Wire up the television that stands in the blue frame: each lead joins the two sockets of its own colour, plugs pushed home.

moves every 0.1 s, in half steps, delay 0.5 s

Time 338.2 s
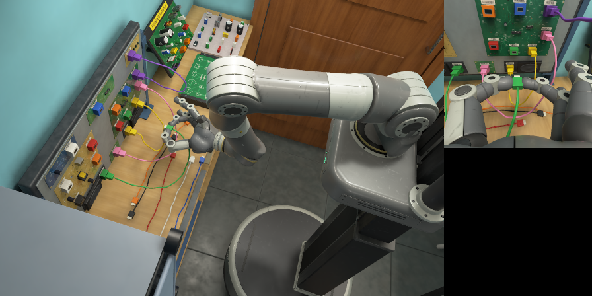C556 R479740428409520537538500593011t500481657i530595676m500515659r470595676e518633375

R461498510
R479498506
hold
hold
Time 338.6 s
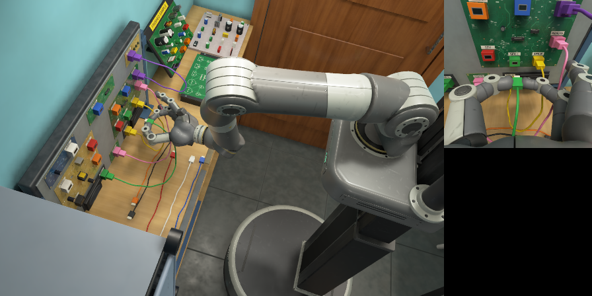C556 R463741433408519535536502593011t500481657i530595676m500515659r470595676e518635377

hold
hold
R496500501499498496500
R492500501497498492500
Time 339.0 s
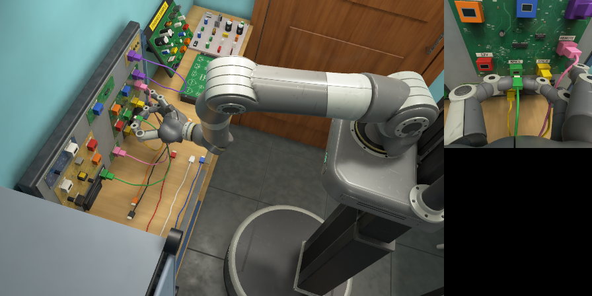C556 R456741435408519535536502593011t500481657i530595676m500515659r470595676e518635377

R490500502497498492500
R490502502498498494500
R490502502
R491500503499500498500
R491500503
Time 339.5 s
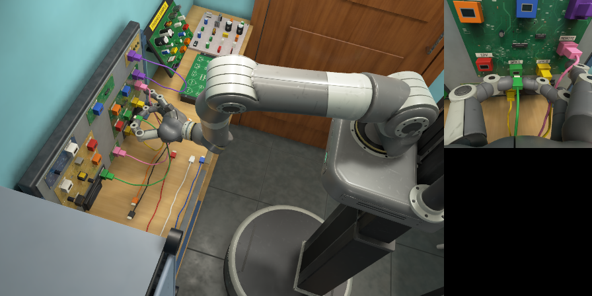C556 R455741435409521535536502593011t500481657i530595676m500515659r470595676e518634377

R490498502
R488500502
R486500503
R484500504
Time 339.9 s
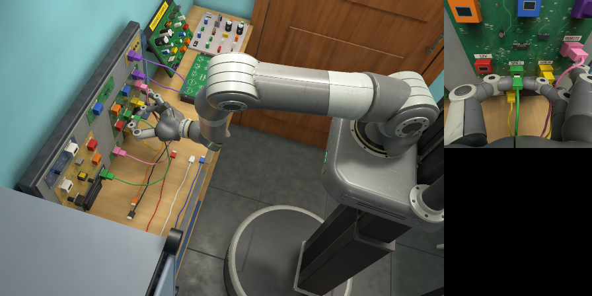C556 R453742435409524534536502593011t500481657i530595675m500515659r470595676e518632377

R481500505e500502500
R479500506e500502500
R475500507e500502500
R471500508e499502504
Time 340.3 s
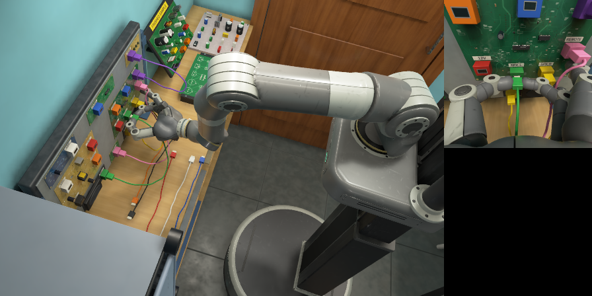C556 R452741436410524535537502593011t500481657i530595675m500515659r470595676e518632377

R469500509e499502504
R466500510e499504509
R462500512e499504509
R458500513e499504509
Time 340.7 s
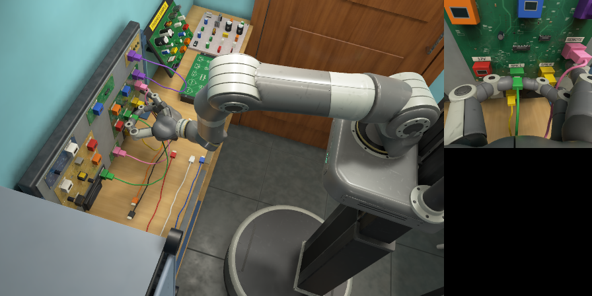C556 R452741436410524536537502593011t500481657i530595675m500515659r470595676e518633376

R456500514e499504509
R456500514e499504509
R458500513e499504509
R474498510498494501500e500498511
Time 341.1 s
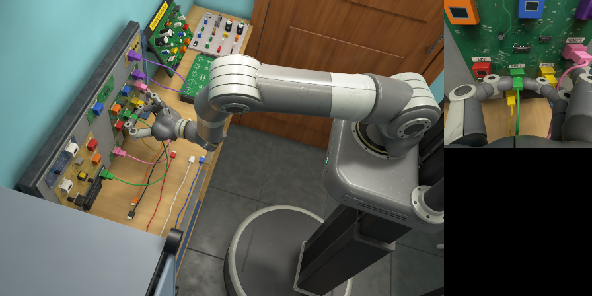C556 R451742436410525536538502593011t500481656i530596675m500515659r470595676e518633376

R489498504e500496506
R491500503
R491500503
hold
hold
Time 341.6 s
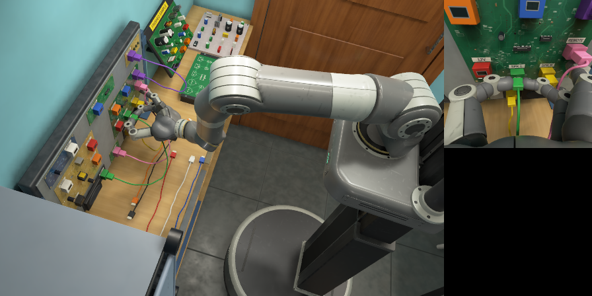C556 R451742436410524536538502593011t500481656i530596675m500516658r470595676e518633376

R485500505
R481500507
R477500508
R476500509
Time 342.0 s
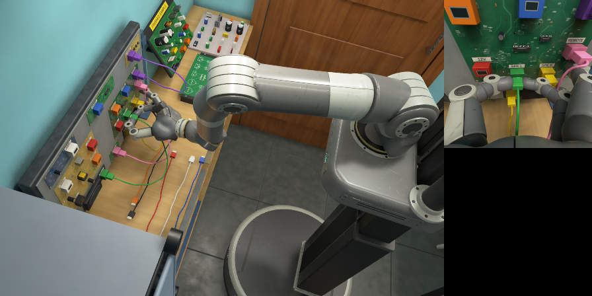C556 R451741436410524535537502593011t500481657i530596675m500515659r470595676e518633376

hold
R476500509
hold
hold
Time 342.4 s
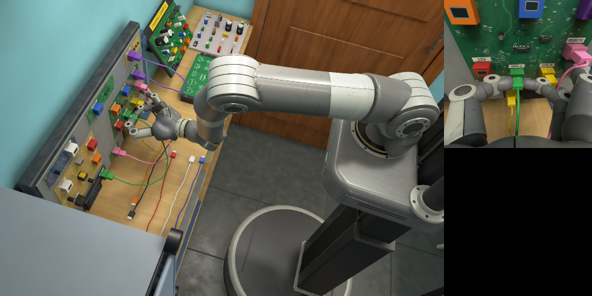C556 R451741436410524535537502593011t500481656i530596675m500515659r470595676e518633376

Rt500518491i500497502m500470482r500498501
Rt500515493i500495503m500475486r500496502
R487500505t500512495i500494503m500480490r500494503
R496500501t500508497i500492503m500485494r500494502
R496500501t500505499i500494502m500490497r500497501
R496500501t500504499i500498501m500492498r500501499
Rt500504499i500501500m500493498r500504498
Rt500504499i500504499m500494498r500507497
Rt500503499i500506497m500495498r500509496
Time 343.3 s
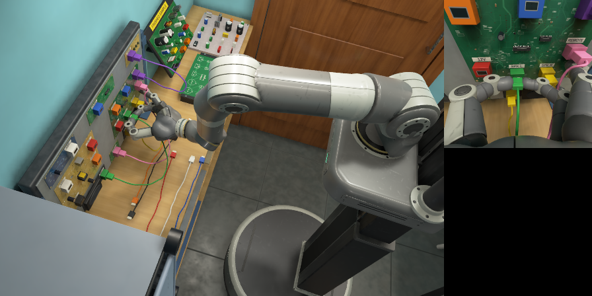C556 R451741436410524535537502593011t500481657i530595676m500515659r470592678e518633376

R494500502i500508496r500511495
Ri500510495r500511495
Ri500509495m500495499r500509495
Ri500508496r500507496
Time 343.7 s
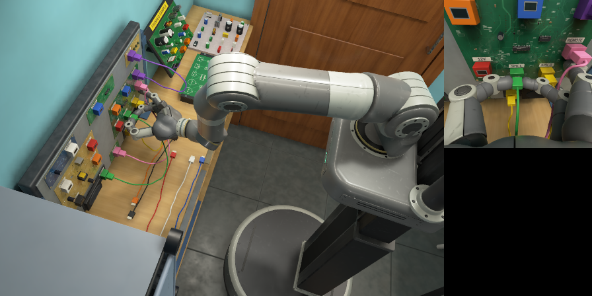C556 R452741436409524535536502593012t500480658i530592677m500515660r470589678e518632377

Rt500502499i500506496m500496499r500506497
R500500500500500500500i500505497r500505497
Ri500504498r500504498
Ri500503498r500502498
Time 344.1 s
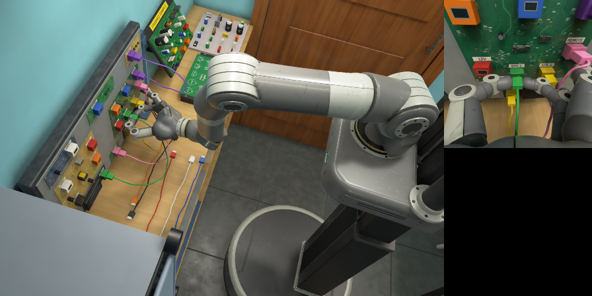C556 R452741436409524534536502593013t500480658i530600674m500516660r470600674e518632377

hold
Ri500501499r500501499
Rt500501499i500504497m500498499r500505497
Rt500499500i500509493m500502500r500509493
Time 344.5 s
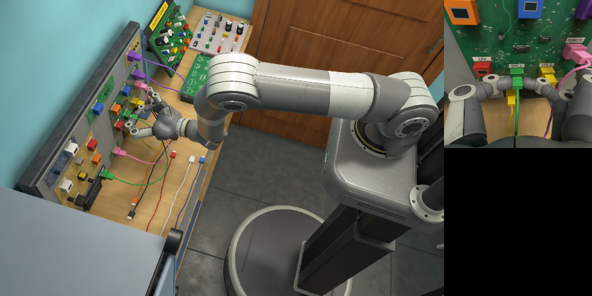C556 R452741436409524535536502593013t500479658i530609668m500516660r470610668e518632377

Rt500498500i500511491m500505500r500511491
Rt500498500m500505500
Rt500498500i500505496m500505500
hold
Rm500505501
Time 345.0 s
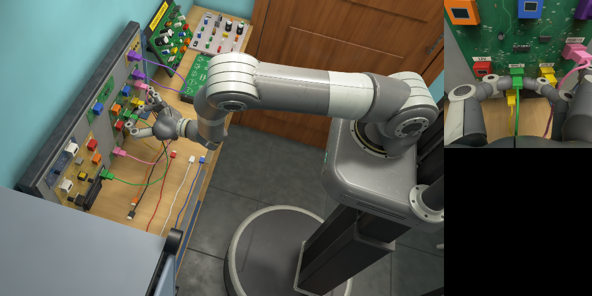C556 R452741436409524535536502593014t500479658i530613666m500516660r470614666e518632377

R501500504501500502500
R506502504505498507500m500505501
R510502503509496512500
R516504503512496515500m500505502
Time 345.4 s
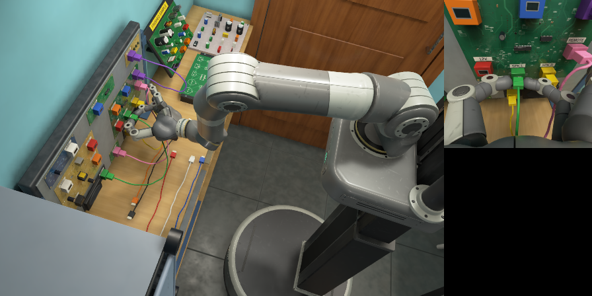C556 R451741435409524534536502593019t500477658i530625657m500519659r470624657e518632377

R517504500510498516500
R511502500505498509500m500502501
hold
R502500499501500502500m500499500
hold
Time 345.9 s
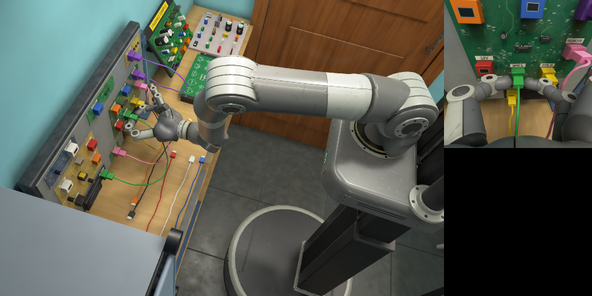C556 R452741435408519534535501594021t500477658i530624657m500521659r470624657e518636378

Rm500498500
hold
hold
hold
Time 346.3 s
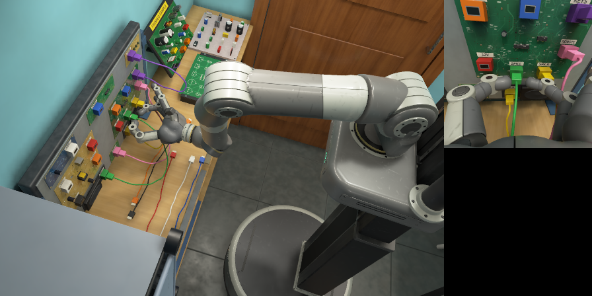C556 R454741435406511534534499594024t500476658i530624657m500524661r470624657e518641379

Rm500498499
Rt500505500m500494499
hold
Rm500495500
Rt500499500m500495500
Rt500503497i500498501m500492496r500499502
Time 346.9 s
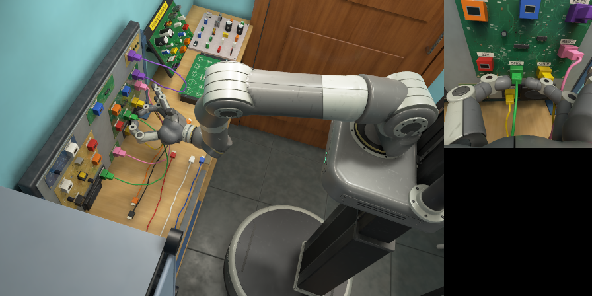C556 R455742435406510534534499594022t500476658i530624657m500522661r470624657e518641379

Rt500511493i500493505m500480488r500495505
Rt500520487i500493506m500472479r500493506
R500500500t500520487i500492506m500471479r500491507
R496500501t500522487i500492506m500470479r500492507
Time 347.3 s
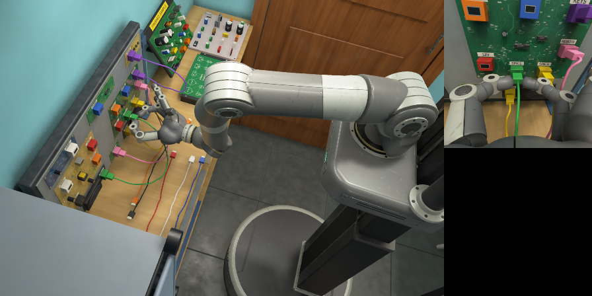C556 R455742435406510534534499594014t500480658i530624657m500517660r470624657e518641379

R491500503i500492506m500469479r500492506
R486500503i500492505r500492505
R482500504i500492505r500492505
R481500505i500492505r500492505
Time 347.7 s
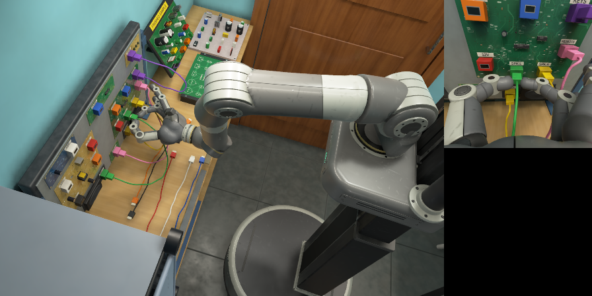C556 R454742435406510534534499594011t500480657i530619662m500514659r470619662e518641380

R479500506i500492505m500468478r500492505
R477500506i500492504r500493504
R473500508i500493504
R469500509i500494503
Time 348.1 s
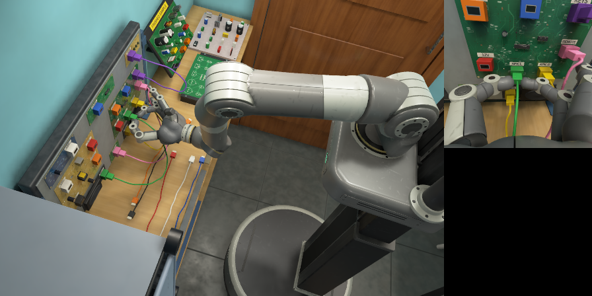C556 R454742435406510534534499594011t500481657i530609669m500515659r470609669e518641380

R467500510r500498501
R466500510
hold
R475500507e500506494
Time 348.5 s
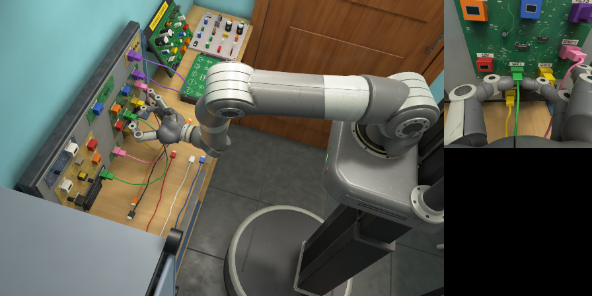C556 R453742435406511534534499594011t500481657i530600674m500515659r470601674e518641380

R485500505
R489500504
R489500504
hold
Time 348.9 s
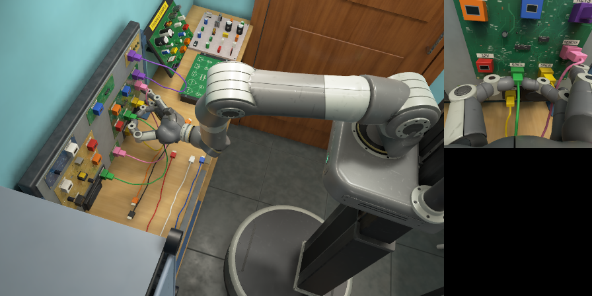C556 R453742435406511534534499594012t500481656i530597676m500516658r470599675e518641380

hold
R498502501500500500500
hold
hold
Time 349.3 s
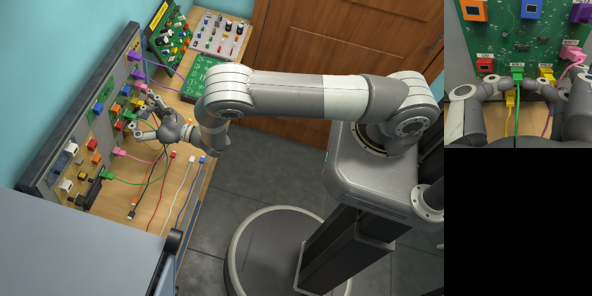C556 R453742435406511534534499594011t500481656i530596676m500516659r470598675e517641379

hold
R500500500
hold
Rt500522487m500467477r500498500
hold
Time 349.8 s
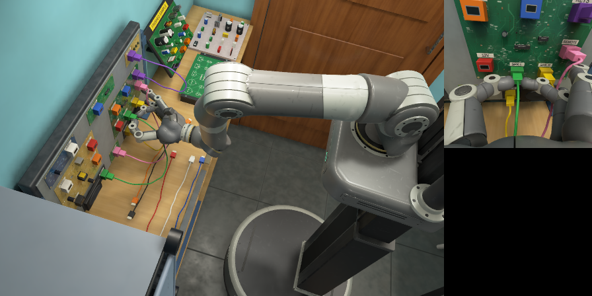C556 R454742435406511533533499594011t500481657i530596676m500515659r470598675e517641379

Rr500499500
Rt500518489i500503498m500472481r500504498
Rt500506496i500516491m500488492r500516491
Rt500495499i500517490m500505499r500521487
Rt500492500i500521487m500509500
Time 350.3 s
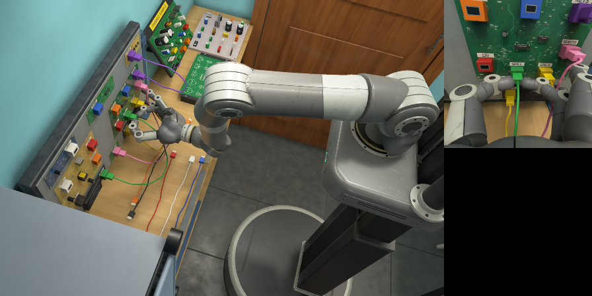C556 R454742435406511533534499594011t500481658i530596676m500515660r470597676e517641379

Rt500491501i500515489m500511501r500514490
Rt500493501i500511491r500509493
Rt500497500i500505495r500507495
hold
Ri500503497
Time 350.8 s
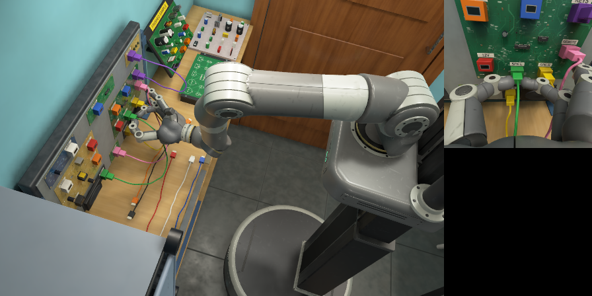C556 R454742435406511534534499594012t500481658i530608669m500516659r470609669e518641379

Rt500501500
R506496498496500501500i500503497r500501499
R512488491491500503500i500503497
R524480483489500504500i500503497m500501500
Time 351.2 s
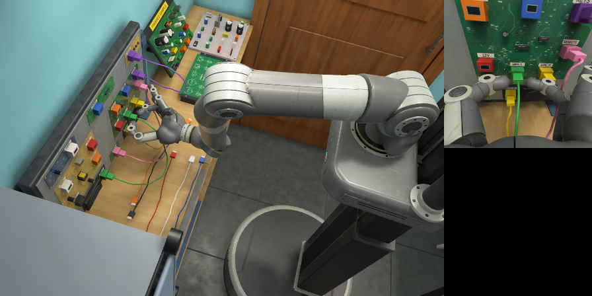C556 R453742435406511533534499594029t500473658i530620661m500525660r470623658e518641379

R537476472489500504500i500503497m500499500r500502498
R545476465492500503500
R546478462497500503500m500498500e502478489
R545476460499500503500e503478484
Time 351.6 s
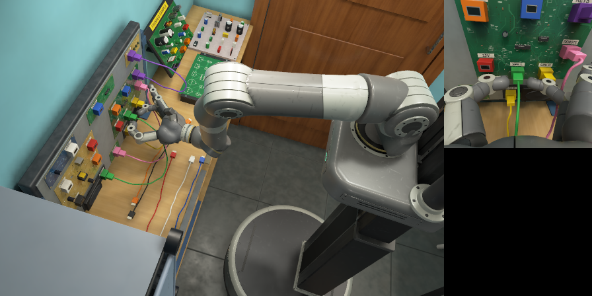C556 R454741435406511533534500594029t500473657i530619662m500526660r470623658e518641379

R546478458e503480480
R544478458
R543480461
R537482467
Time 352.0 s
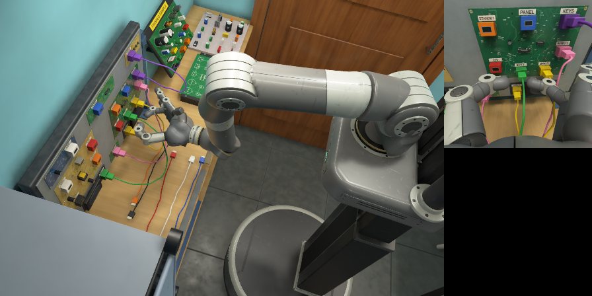C556 R461736429406511533534508594029t500473658i530616664m500526660r470623659e518634379

R528486473
R517492483
hold
hold
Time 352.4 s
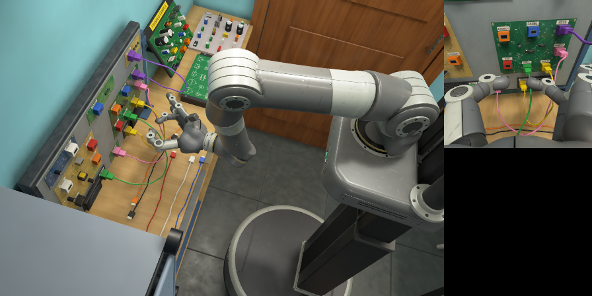C556 R472731420406511533534509594028t500473658i530616665m500525660r470623659e519629375

hold
hold
R513506495500498489500i500509492m500499500r500502498
R528512490500498477500t500503499i500507494m500494498r500500499
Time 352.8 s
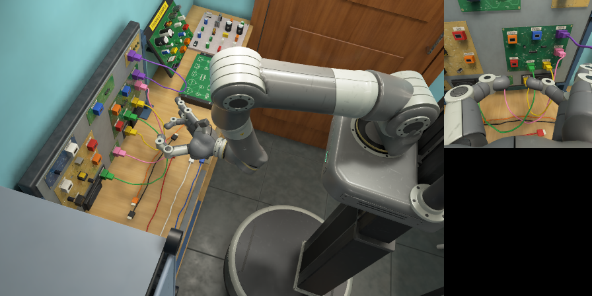C556 R478728414406511533534509594028t500473658i530616665m500524660r470623659e519626373

R546518479505498466500t500501500i500509493m500499500r500502498
R560528465508498457500t500504498i500505496m500493497r500501499
R570536453509498450500t500500501i500505496m500502501r500505496e525442446
R572542442510498445500e532440442
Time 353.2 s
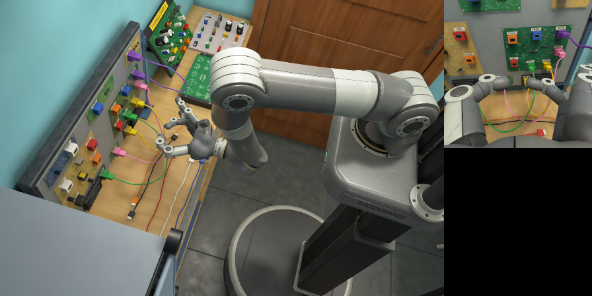C556 R478728414406511533534509594028t500473658i530616665m500524660r470623659e519627373

R566548431510496445500t500499501i500501499e534444443
R555550424511492447500i500502498e535452445
R541550413507486450500
R525550406504482454500
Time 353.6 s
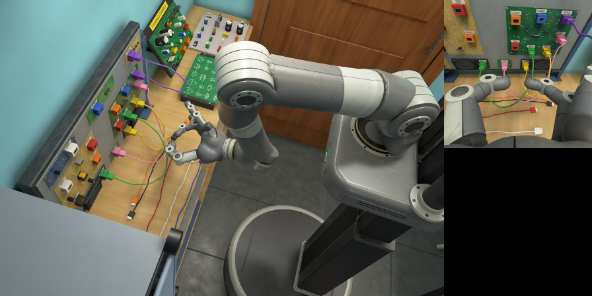C556 R488733409411532532533498594023t500475657i530622659m500521659r470620661e522618368

R509550401504474458500
R495548398501466461500
R477542398496460465500
R464538402493454469500
